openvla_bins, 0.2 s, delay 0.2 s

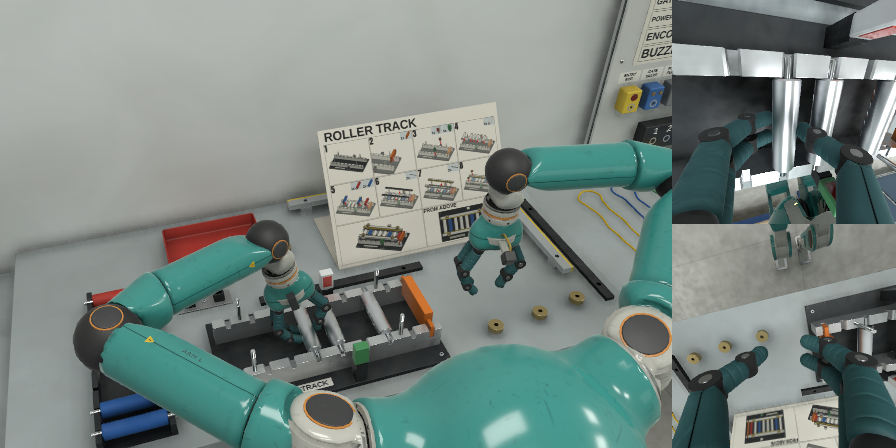R 265 102 1213, -1 79 62, -99 8 -12, 35, tips 0 -26 145, 12 26 146, -12 26 146. L -56 195 1279, 24 71 66, 92 -38 7, 22, tips 0 21 145, 12 -19 146, -12 -19 147. Base. Camera 1003, 0 -78 -62

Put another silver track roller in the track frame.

128 128 128 128 128 128 71 128 128 128 128 128 128 128 128 128 128 128 128 128 128 128 59 128 130 128 128 126 128 128 127 128 128 128 128
